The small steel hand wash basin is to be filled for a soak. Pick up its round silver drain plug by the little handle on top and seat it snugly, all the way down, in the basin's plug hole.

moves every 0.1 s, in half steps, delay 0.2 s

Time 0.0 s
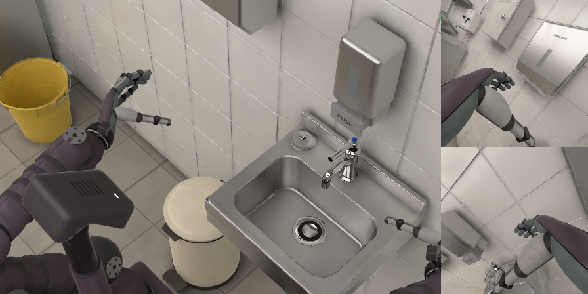C553 R586816449460527587590496543114t515476637i521609641m504609641r487610636l472611618e507778354 L450817527588522542538519410114t515524637i521391641m504391641r487390636l472389618e370800401

hold
Lm500502500
Li498500500m500520499r500512501l500503502
Li496500500m500553482r501549491l498528508
Li495500500m502566459r502571464l501567494
Li496500500m503550444r504561438l505576460
Lr503530450l507547439
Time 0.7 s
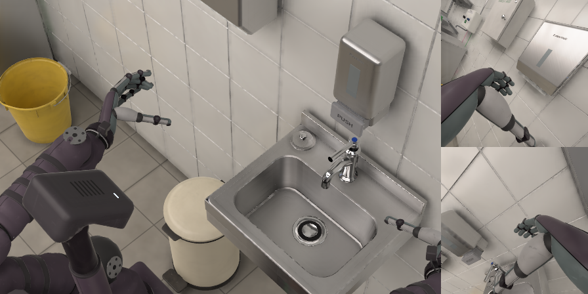C553 R586816449460527587590496543114t515476637i521609641m504609641r487610636l472611618e507778354 L450817527588522542538519410100t515524637i518391641m504429632r488423633l471406625e370800401

Lr501506471l504513453
Lm500501494r500500490l502498482
Lt500499500i500501500l501499494
L511506504499502503500t500489502i500512500
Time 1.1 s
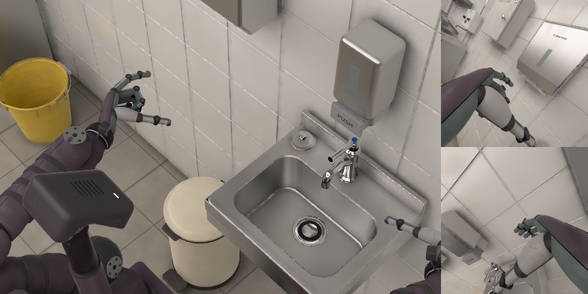C553 R586816449460527587590496543114t515476637i521609641m504609641r487610636l472611618e507778354 L450817527588522542538519410082t515525637i515391641m507465582r491468574l477469566e370800401

L529518508497502508500t500487502i500512500
L554534516494504514500t500485502i500512500
L579548521492506520500i500512500
L596558524490508525500i500512500
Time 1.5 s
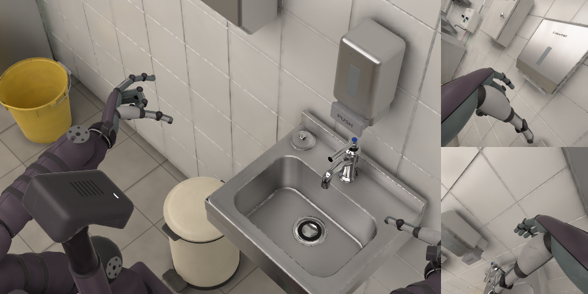C553 R586816449460527587590496543114t515476637i521609641m504609641r487610636l472611618e507778354 L452818527588525541537519409067t515515639i515402641m507465580r491468571l478469563e370799403

R498498501 L607562528489508528500i500512500
L612564528489508528500t500496498i500512500
L614566529487508528500t500490499i500512500
L614566529487510528500t500489500i500512500
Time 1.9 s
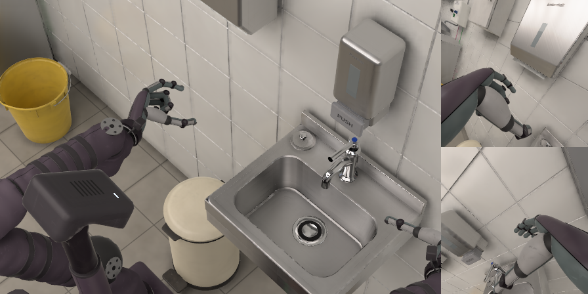C553 R586816449460527587590496543114t515476637i521609641m504609641r487610636l472611618e507778354 L468828531585539536530519407052t515507640i515416641m507465580r491468571l478469563e373789418

L614564529488510530500t500489500i500510500e582450627
L616564528486510531500t500491500i500505500e577464636
L618562527486510531500t500492500i500503500
L618562527484510530500t500493500
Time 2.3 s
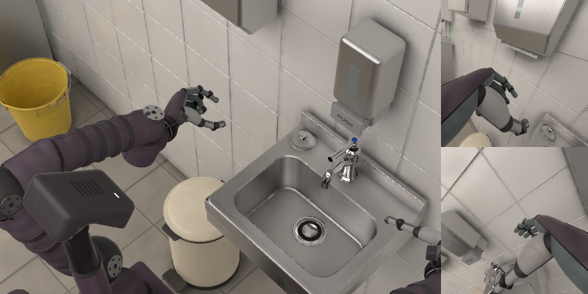C553 R586816449460527587590496543114t515476637i521609641m504609641r487610636l472611618e507778354 L489841536578557527522516404030t515493640i515431641m507465580r491468571l478469563e389776443

L618560527484510530500t500499500
L618560527482510531500t500496500i500510498m500500498r500500498l500500499
L620558526480512532500t500498500i500501500m500500499r500500499l499500500
L613552523482510531500t500496499i500503499
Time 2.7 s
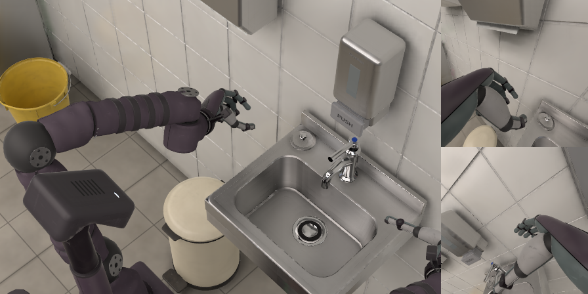C553 R586816449460527587590496543114t515476637i521609641m504609641r487610636l472611618e507778354 L505851540569570519515511402024t515488640i515432641m507465580r491468571l478469563e398775462

L600544518484510528500t500498500i500495501m500500501r500500501l500500501
L578534513488508521500
L556524510490506516500
L535514508
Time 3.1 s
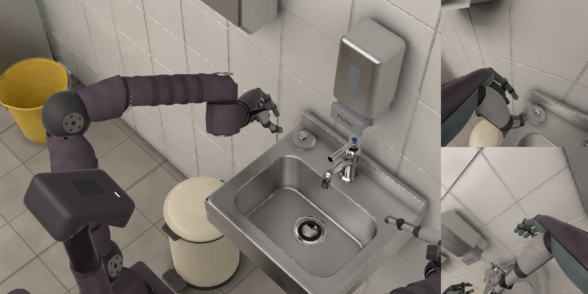C553 R586816449460527587590496543114t515476637i521609641m504609641r487610636l472611618e507778354 L524861543555583506508503400020t515484640i515434640m507465579r491468570l478469563e413783489

hold
L504500500498500501500
hold
hold
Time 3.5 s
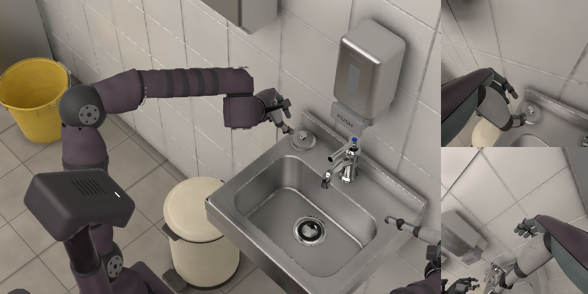C553 R586816449460527587590496543114t515476637i521609641m504609641r487610636l472611618e507778354 L528863544551586503506500400020t515484640i515433641m507465580r491468570l478469563e417786494

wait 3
L497498499
hold
L497496499
hold
hold
L497498499
hold
L499502498
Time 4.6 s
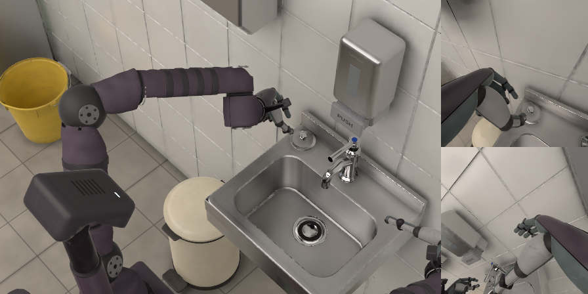C553 R586816449460527587590496543114t515476637i521609641m504609641r487610636l472611618e507778354 L528863544551586503506500400020t515484640i515433641m507465580r491468570l478469563e417786494

L509516500
L519534502
L529550506
L534558506502500499500
L533556504
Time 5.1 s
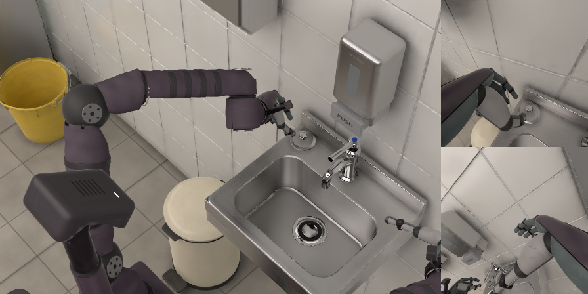C553 R586816449460527587590496543114t515476637i521609641m504609641r487610636l472611618e507778354 L531867544551586503506499400020t515484640i515433641m507465580r491468570l478469563e420788496

L530548501
L521536501
L513526500
hold
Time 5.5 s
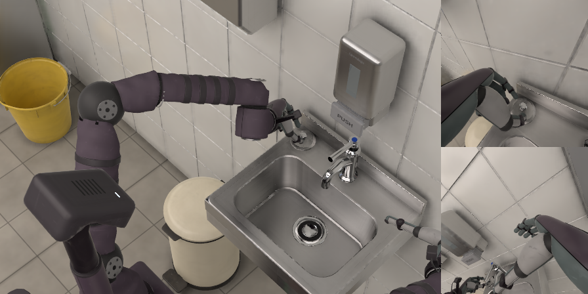C553 R586816449460527587590496543114t515476637i521609641m504609641r487610636l472611618e507778354 L536875545552586503506500400020t515484640i515433641m507465580r491468570l478469563e425791500

hold
L500500500
hold
hold
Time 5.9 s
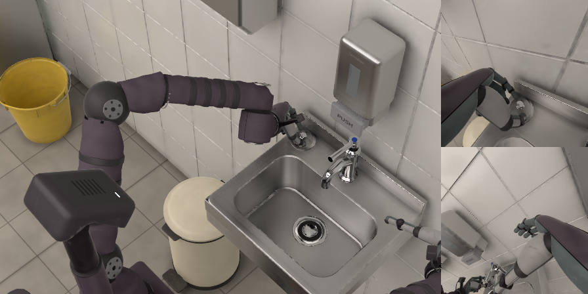C553 R586816449460527587590496543114t515476637i521609641m504609641r487610636l472611618e507778354 L537877545552586503506500400020t515484640i515433641m507465580r491468570l478469563e428792502

Lt500498500i500501500
Lt500494500i500505500
hold
Lt500495500i500505500
Lt500496500i500505500
Lt500496500i500505500
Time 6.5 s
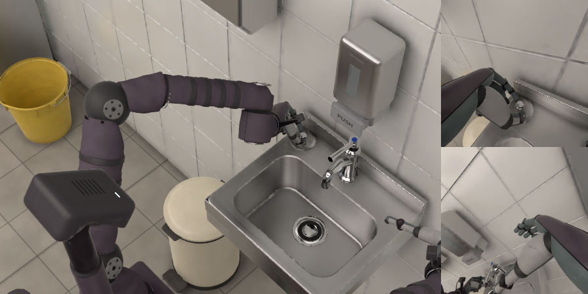C553 R586816449460527587590496543114t515476637i521609641m504609641r487610636l472611618e507778354 L537877545552586503506500400013t515479640i515437641m507465580r491468570l478469563e428792502

Lt500496500i500505500
Lt500495500i500505500
Lt500499499i500501499
Lt500494498i501506497m500500499r500500499l500500499
Lt500490497i501511495m500500496r500500496l500500497
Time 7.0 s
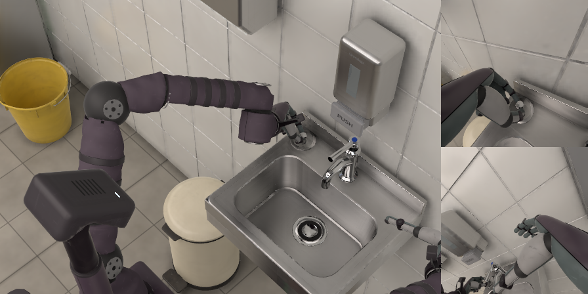C553 R586816449460527587590496543114t515476637i521609641m504609641r487610636l472611618e507778354 L537877545552586503506500400006t516475640i515442641m507465580r491468570l478469563e428792502

Lt500487497i501513495
Lt501487497m500500496r500500496l500500497
L496490497m500500496r500499496l500499497
L494480496500502500500m500500496l500499497
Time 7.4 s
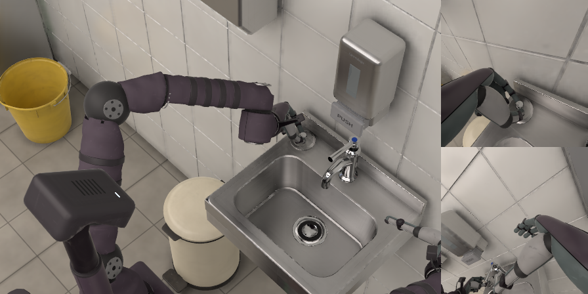C553 R586816449460527587590496543114t515476637i521609641m504609641r487610636l472611618e507778354 L537877545552586503506500400005t515474639i515444640m507465576r491468567l478469561e428792502

L487468486498504501500m500500496r500499497l500499497
L480458472499508503500m500500496r500499497l500499497
L468458449500512500500
L460464426500518500500m500499496r500499497l500499497
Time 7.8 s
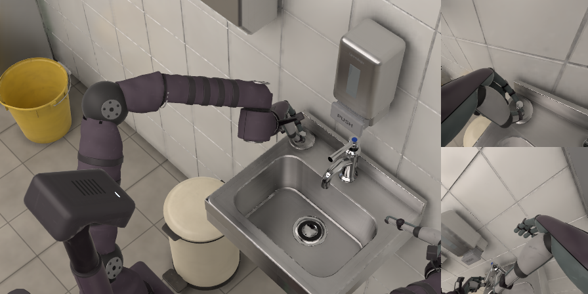C553 R586816449460527587590496543114t515476637i521609641m504609641r487610636l472611618e507778354 L536875544552586503505500400004t515473639i515444640m507465572r491467563l478468557e427792501

L460484404500524500500
L466508385500528500500r500499498l500499498
L478536382500528500500m500499499r500498498l499499499
L494558387500526500500
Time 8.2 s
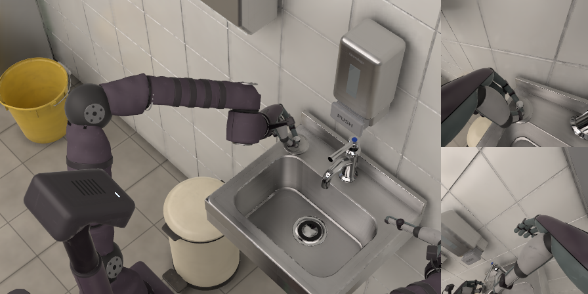C553 R586816449459527587590496543114t515476637i521609641m504609641r487610636l472611618e507778354 L531870534552586499497500400005t515473639i515444640m507464567r491466559l478466553e419786494

L507568401498524501500
L515570417498520501500
L516560437498516501500
L515550453500512500500
